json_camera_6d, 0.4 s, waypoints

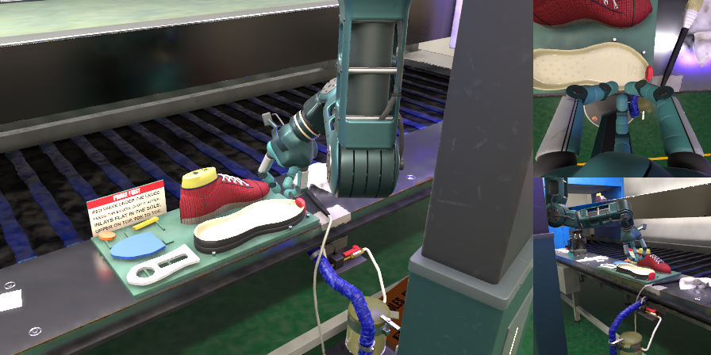R 37 22 1056, -12 72 68, 99 3 14, 11, tips 0 -16 151, 12 7 150, -11 7 150. Base. Camera 1400, 0 -89 -45
{"arm": {"position": [0.037, 0.022, 1.056], "rotation": [-0.082, -0.692, 0.718, 0.989, 0.033, 0.145], "gripper": 0.011, "thumb": [0.000, -0.016, 0.151], "index": [0.012, 0.007, 0.150], "middle": [-0.011, 0.007, 0.150]}, "base": [0.000, 0.000, 0.000]}

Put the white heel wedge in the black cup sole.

{"arm": {"position": [-0.110, 0.044, 1.010], "rotation": [-0.033, -0.678, 0.734, 0.978, 0.129, 0.163], "gripper": 0.021, "thumb": [0.000, -0.019, 0.153], "index": [0.016, 0.009, 0.153], "middle": [-0.016, 0.009, 0.153]}, "base": [0.000, 0.000, 0.000]}
